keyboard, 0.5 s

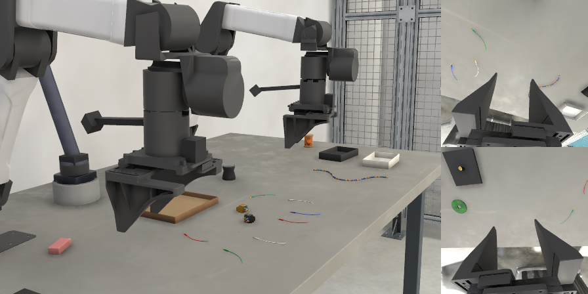R -115 224 660, -4 100 2, 43 0 90, 75. L 159 232 1178, -3 100 0, 38 1 92, 65. Camera 340, 0 20 98, 100 2 0

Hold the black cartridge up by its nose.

L> a34 f12 s72 i1 q26 l1 x16
